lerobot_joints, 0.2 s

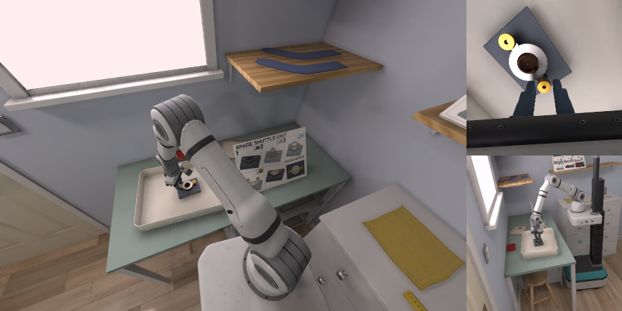R joints -32 50 100 1 30 145, 524 297 73, 0 1 -100, -92 39 0, 25. Torso joints 598. Base. Head -14 48. Camera 0 131 828, 65 -16 -74, -24 -97 0
{"j1.pos": -32.5, "j2.pos": 50.0, "j3.pos": 99.7, "j4.pos": 0.6, "j5.pos": 30.0, "j6.pos": 145.1, "grip.pos": 23, "t1.pos": 598.2, "forward.pos": 0.0, "left.pos": 0.0, "turn_left.pos": 0.0, "pan.pos": -13.9, "tilt.pos": 48.0}

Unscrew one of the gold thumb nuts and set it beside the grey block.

{"j1.pos": -32.5, "j2.pos": 50.1, "j3.pos": 99.7, "j4.pos": 0.6, "j5.pos": 30.0, "j6.pos": 145.1, "grip.pos": 12, "t1.pos": 598.2, "forward.pos": 0.1, "left.pos": 0.0, "turn_left.pos": 0.0, "pan.pos": -13.8, "tilt.pos": 47.9}
